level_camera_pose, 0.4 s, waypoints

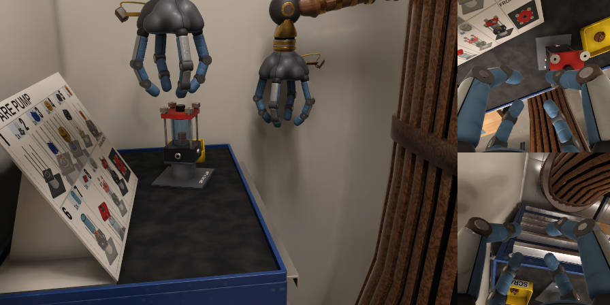R 144 279 1160, 0 100 0, -43 0 -90, 62, tips 0 -40 179, 41 0 179, -1 41 178, -40 0 179. L -118 145 900, -1 100 0, -47 -1 88, 60, tips 0 41 179, 40 0 179, 0 -39 179, -40 0 179. Base. Camera 382, -1 31 95, 100 2 0
R536570540500600500457500410062t500500500i500500500m500500500r500500500 L471536475499600500453499588060t500500500i500500500m500500500r500500500 B500500500

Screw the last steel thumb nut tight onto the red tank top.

L477534443500600500453500588070t500504500i504500500m500495500r495500499
